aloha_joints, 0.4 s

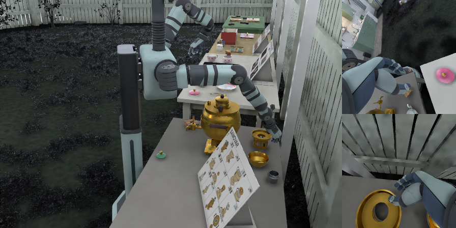R joints 97 8 15 65 1 -5 53, 646 -142 778, 12 68 -73, 63 -62 -47, 26, tips 13 20 105, 18 59 105, 4 58 105, -11 59 102. L joints 153 9 -24 99 37 -77 122, 350 429 1076, 13 0 -99, 99 5 13, 35, tips 13 -15 104, 20 -63 105, 6 -63 106, -8 -33 55. Torso joints 731. Base. Camera -129 -1478 1611, 15 89 -44, 99 -16 0
[2.674, 0.159, -0.421, 1.736, 0.641, -1.343, 2.135, 0.44, 0.013, -0.015, 0.104, 0.020, -0.063, 0.105, 0.006, -0.063, 0.106, -0.008, -0.033, 0.055, 1.697, 0.141, 0.253, 1.140, 0.017, -0.087, 0.929, 0.32, 0.013, 0.020, 0.105, 0.018, 0.059, 0.105, 0.004, 0.058, 0.105, -0.011, 0.059, 0.102, 0.731, 0.000, 0.000, 0.000]

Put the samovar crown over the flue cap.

[2.674, 0.159, -0.421, 1.737, 0.641, -1.343, 2.135, 0.44, 0.013, -0.015, 0.104, 0.020, -0.063, 0.105, 0.006, -0.063, 0.106, -0.008, -0.034, 0.054, 1.614, 0.101, 0.268, 1.041, 0.028, -0.093, 0.944, 0.32, 0.013, 0.020, 0.105, 0.018, 0.059, 0.105, 0.004, 0.058, 0.105, -0.011, 0.059, 0.102, 0.732, 0.000, 0.000, 0.000]
